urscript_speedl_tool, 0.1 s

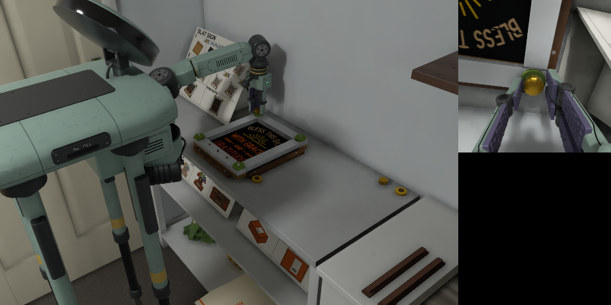R 74 783 1498, -3 100 4, -70 -4 72, 32. Base. Camera 848, -3 55 84, 100 5 0

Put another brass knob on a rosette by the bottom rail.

speedl(in_tool([0.025, 0.003, -0.075, 0.00, 0.00, -0.09]), a=5)
rq_move(169)
set_base([0.000, 0.000, 0.00])
